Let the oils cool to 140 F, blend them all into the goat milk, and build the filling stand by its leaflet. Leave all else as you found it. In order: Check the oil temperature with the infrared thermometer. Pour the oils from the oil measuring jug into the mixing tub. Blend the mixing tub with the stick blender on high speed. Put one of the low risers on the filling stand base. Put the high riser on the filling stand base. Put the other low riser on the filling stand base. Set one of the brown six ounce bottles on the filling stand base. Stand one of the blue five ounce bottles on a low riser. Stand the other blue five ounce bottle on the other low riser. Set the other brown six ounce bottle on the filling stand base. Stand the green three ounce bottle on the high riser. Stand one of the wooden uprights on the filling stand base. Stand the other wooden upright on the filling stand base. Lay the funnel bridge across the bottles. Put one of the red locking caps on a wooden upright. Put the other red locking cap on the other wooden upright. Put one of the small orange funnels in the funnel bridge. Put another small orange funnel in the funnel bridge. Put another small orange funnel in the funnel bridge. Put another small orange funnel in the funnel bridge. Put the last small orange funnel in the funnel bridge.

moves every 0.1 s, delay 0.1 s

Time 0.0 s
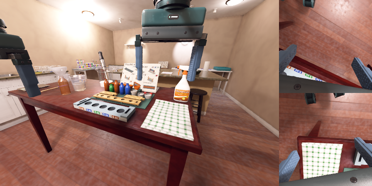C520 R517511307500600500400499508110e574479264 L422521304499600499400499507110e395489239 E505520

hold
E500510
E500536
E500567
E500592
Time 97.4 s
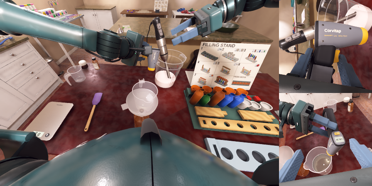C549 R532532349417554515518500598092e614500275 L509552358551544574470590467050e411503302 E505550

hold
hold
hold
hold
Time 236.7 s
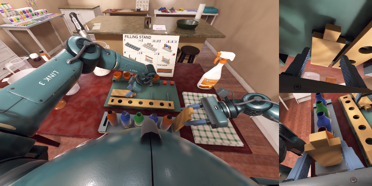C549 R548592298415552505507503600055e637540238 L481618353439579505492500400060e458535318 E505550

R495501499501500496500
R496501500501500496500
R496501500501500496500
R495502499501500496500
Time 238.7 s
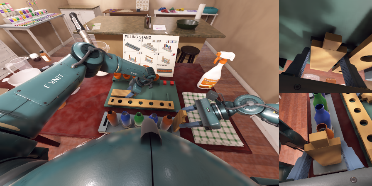C549 R545597298421561506507500600055e637540242 L481622353438578505492500400060e460539318 E505550

L500504501e501506500
Le500502500
R501501500
R501500500 L500501499500500500492
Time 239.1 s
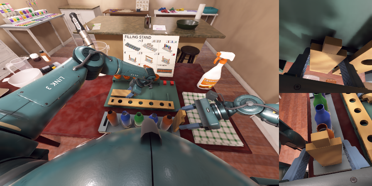C549 R545597298421561506507500600066e637540242 L481623354438578505492500400056e459542318 E505550

R504497500 L500497499
R508493500500500499500 L500492499500500499500
R514488503500500498500 L498481497500500496500
R516485509499500496500 L496473494499500492500
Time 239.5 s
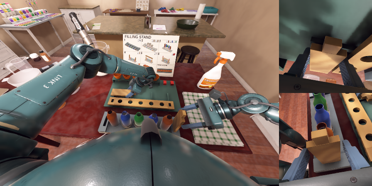C549 R547595298422562506507500600066e637540240 L481621353439579505492500400055e458540318 E505550

R514484521499501493500 L492467490498500485500
R509485533499501489497 L489464485497499479500
R501487544499500485500 L486463480497499472500
R496489552499500482500 L484463476497499467500
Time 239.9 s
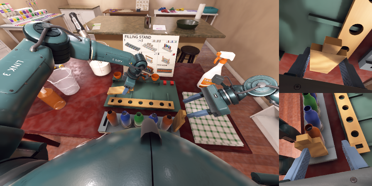C549 R552588309430571505508501600063e637538244 L478606348461592503492500400055e439527319 E505550

R494490551498501482500e480480561 L483465475496499465500e448493484
R494491544499501485500 L483466474495500463500e414505456
R497494532500500489500 L482470473497500461500e415522446
R497497519500500493500 L480477472497499462500e429525440
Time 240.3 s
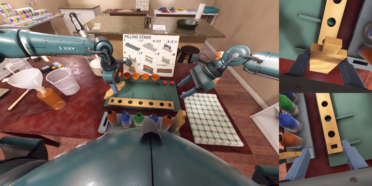C549 R550584329449586504508501600063e629532269 L470591337514599498492499400055e403522305 E505550

R499498509 L481484473496499463500
R501501502500500499500 L481490474496499463500
L480494472496500465500
R500500500 L478498470496500468500
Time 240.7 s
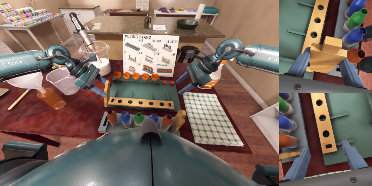C549 R550584332454588504508500600063e625530274 L462585325564576493492498400055e377534277 E505550

L479502469496499473500
L481505469496500478500
L485508471497500485500
L489511476498500491500
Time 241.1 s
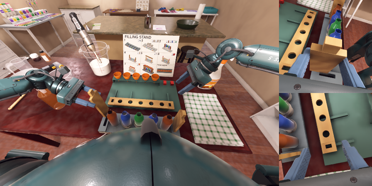C549 R550583333454588504508500600063e626530275 L454586311588546490491495400055e369539256 E505550

L494509484499501496500
L498507492
L500504497
L500501499
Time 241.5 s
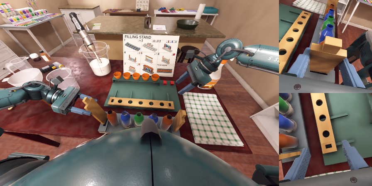C549 R550584332454588504508500600063e626530274 L452590305591541489490494401055e369538249 E505550

hold
hold
hold
L501502499499501500500
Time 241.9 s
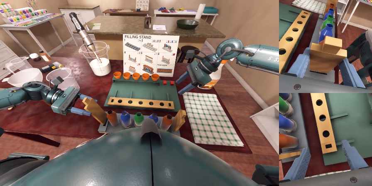C549 R550584332454588504508500600063e626530275 L452590305590541489490494401055e369538249 E505550

L502504498
L502505498500501499500
L501504499
L499503500
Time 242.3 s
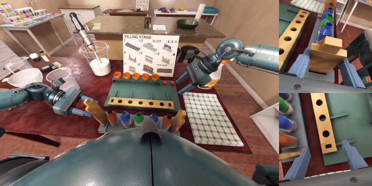C549 R550584332454588504508500600063e626530274 L453591304591540487489494401055e369539250 E505550

L498502502
L498501503500500501500
L501500501501500503500
L504500499502500504500
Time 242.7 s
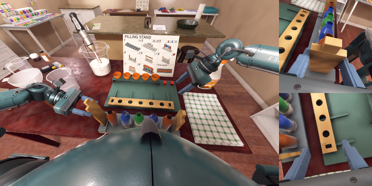C549 R550584332454588504508500600063e626530274 L452592305590541487489494401055e369539251 E505550

L504500499502500505500
L504500499502500505500
L505500499502500504500
L505500498502500504500
